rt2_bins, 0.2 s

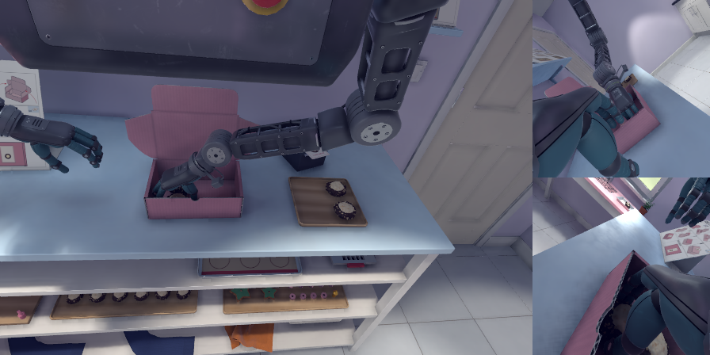R 222 62 18, 11 2 -99, 3 100 3, 61, tips 14 7 124, 24 83 125, 6 84 125, -10 43 56. L 218 274 153, 13 -32 -94, 6 95 -31, 62, tips 15 -8 125, 21 -86 126, 4 -86 125, -13 -86 122. Base. Camera -376 -10 624, 74 -21 -64, -16 -98 13

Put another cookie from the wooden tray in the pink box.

0 128 128 128 128 128 128 40 129 123 128 128 135 128 128 134 128 128 128 132 128 128 128 128 128 128 88 128 128 128 128 128 128 128 128 128 128 128 128 128 128 128
